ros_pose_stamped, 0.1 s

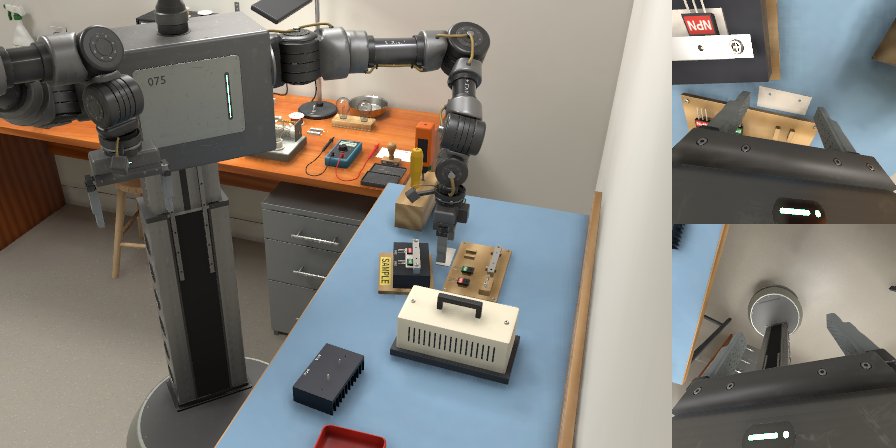R 346 -173 308, 0 0 -100, 0 -100 0, 110. L 335 504 31, 0 0 -100, -72 70 0, 88. Base. Camera 1478 -301 941, -77 36 -52, 42 91 -1
right_pose: {position: {x: 0.3459, y: -0.1732, z: 0.3078}, orientation: {x: -1.000, y: 0.000, z: -0.001, w: 0.001}}
right_gripper: {position: 0.1100}
left_pose: {position: {x: 0.3347, y: 0.5043, z: 0.0313}, orientation: {x: -0.388, y: 0.922, z: 0.002, w: 0.001}}
left_gripper: {position: 0.0883}
base: {forward: 0.0000, left: 0.0000, turn_left: 0.000}

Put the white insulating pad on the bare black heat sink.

right_pose: {position: {x: 0.3463, y: -0.1729, z: 0.3077}, orientation: {x: -1.000, y: 0.000, z: -0.001, w: 0.001}}
left_pose: {position: {x: 0.3349, y: 0.5045, z: 0.0182}, orientation: {x: -0.388, y: 0.922, z: 0.002, w: 0.001}}
base: {forward: 0.0001, left: 0.0000, turn_left: 0.000}
